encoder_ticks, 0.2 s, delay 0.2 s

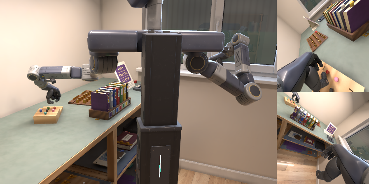R joints 99 63 -42 107 99 -105 -37, 323 -414 290, 14 0 -99, 78 62 11, 50, tips 15 14 124, 21 79 125, 4 79 125, -13 80 122, -27 82 109. L joints 19 70 82 62 -34 -102 -109, 475 506 84, -1 -1 -100, -84 54 0, 9, tips 18 -30 106, 18 -64 107, 7 -43 74, -10 -41 66, -22 -39 60. Torso joints 631. Base. Camera -1059 225 590, 95 -14 -28, -14 -99 2
3174,2762,1567,3261,3176,858,1628,50,15,14,124,21,79,125,4,79,125,-13,80,122,-27,82,109,2262,2845,2979,2757,1659,889,805,9,18,-30,106,18,-64,107,7,-43,74,-10,-41,66,-22,-39,60,631,0,0,2048

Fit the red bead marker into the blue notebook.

3174,2763,1567,3262,3176,858,1629,50,15,14,124,21,80,125,4,79,125,-13,80,122,-27,82,109,2281,2826,2977,2716,1673,907,783,9,18,-29,106,18,-64,107,6,-44,74,-10,-41,65,-21,-39,60,631,0,0,2048
